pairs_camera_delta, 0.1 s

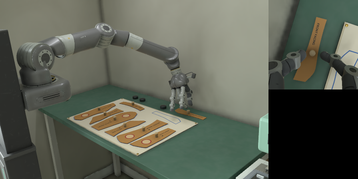R 296 77 1631, 35 94 6, -57 26 -78, 31, tips 0 -28 176, 30 125 157, 0 26 178, -30 125 157. Base. Camera 660, -8 -95 -31

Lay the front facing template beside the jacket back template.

position x=+1 y=+15 z=+5 rotation rx=-0.1 ry=+0.1 rz=-0.2 grip=-2 thumb thumb_x=+0 thumb_y=+1 thumb_z=-1 index index_x=+0 index_y=+0 index_z=+0 middle middle_x=+0 middle_y=-2 middle_z=-1 ring ring_x=+0 ring_y=+0 ring_z=+0 | base forward=+0 left=+0 turn_left=+0.0
